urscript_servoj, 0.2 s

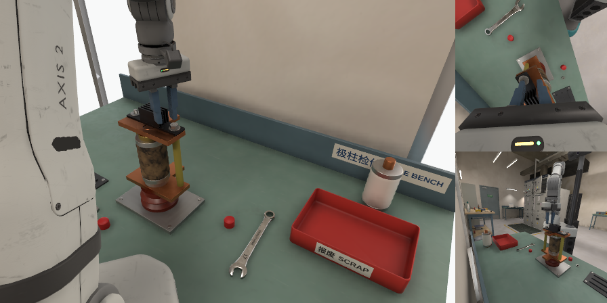R joints -72 21 106 0 54 146, 214 472 284, 0 0 -100, -96 -28 0, 24. Torso joints 526. Base. Camera 162 -135 594, 25 79 -56, 95 -30 0
servoj([-1.2538, 0.3626, 1.8442, 0.0009, 0.9390, 2.5405])
rq_move(199)
set_torso([0.526])
set_base([0.000, 0.000, 0.0000])

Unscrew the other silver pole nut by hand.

servoj([-1.2294, 0.4040, 1.8158, 0.0004, 0.9270, 2.6423])
